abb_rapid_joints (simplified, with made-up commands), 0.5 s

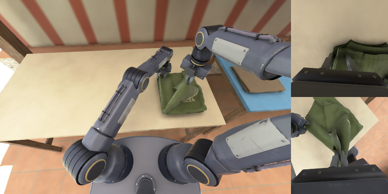R joints -42 12 -34 103 -14 71 -127, 402 -206 286, 0 0 -100, -65 -76 0, 6. L joints -31 88 -13 25 -7 73 -145, 632 -113 58, 8 0 -100, 7 -100 0, 44. Torso joints 534. Base. Camera 41 -1 732, 52 0 -86, 1 -100 0
T_ROB_R: MoveAbsJ [-41.9,11.7,-34.3,102.6,-13.9,70.9,-126.5], v10, fine, tool0;
T_ROB_R: g_MoveTo 6.1;
T_ROB_L: MoveAbsJ [-30.8,88.4,-12.9,24.9,-7.5,72.8,-144.7], v10, fine, tool0;
T_ROB_L: g_MoveTo 43.6;
Set_torso [533.6];
Set_base [0.0,0.0,0.0];

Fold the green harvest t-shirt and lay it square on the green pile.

T_ROB_R: g_MoveTo 7.1;
T_ROB_L: MoveAbsJ [-30.7,88.9,-12.8,24.6,-7.5,72.7,-144.7], v10, fine, tool0;
